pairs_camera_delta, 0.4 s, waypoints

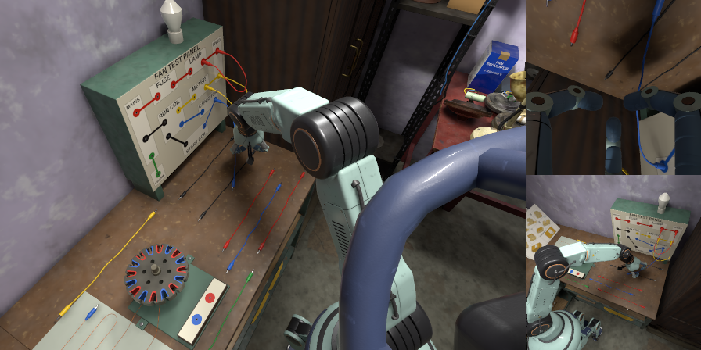R -45 -100 985, -2 24 97, -90 -42 9, 26, tips 0 -22 133, 18 11 133, -18 11 133. Base. Camera 852, 5 -63 -77

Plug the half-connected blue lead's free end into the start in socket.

position x=-12 y=+29 z=+7 rotation rx=-15.3 ry=+12.7 rz=+23.4 grip=+1 index index_x=+0 index_y=+0 index_z=+0 middle middle_x=+0 middle_y=+0 middle_z=+0 | base forward=+0 left=+0 turn_left=+0.0
